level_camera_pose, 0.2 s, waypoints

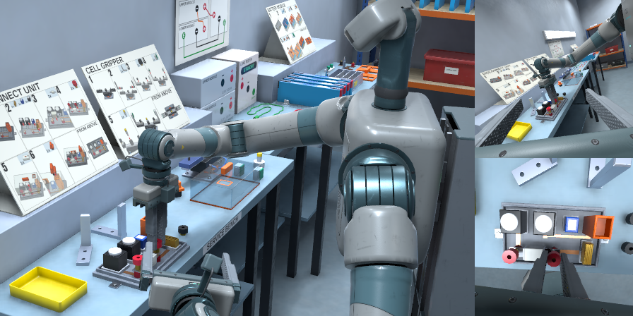R -169 804 1497, 0 100 0, 49 0 87, 25. L -65 595 1059, -11 7 99, 98 18 10, 128. Base. Camera 868, 2 36 93, 100 -4 0
R458701624500600500549500587025 L484649515489507599598518510128 B500500500

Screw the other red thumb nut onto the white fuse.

R458701625500600500589500545001
